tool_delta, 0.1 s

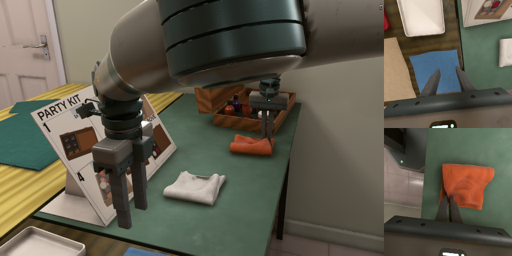R 254 532 1140, 1 100 0, -95 1 32, 7. L -125 407 551, 0 100 0, 37 0 93, 50. Base. Camera 558, -1 39 92, 100 3 0

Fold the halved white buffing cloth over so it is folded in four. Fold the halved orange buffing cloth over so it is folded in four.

R500500499499500500513 L500500500500500500500 B500500500
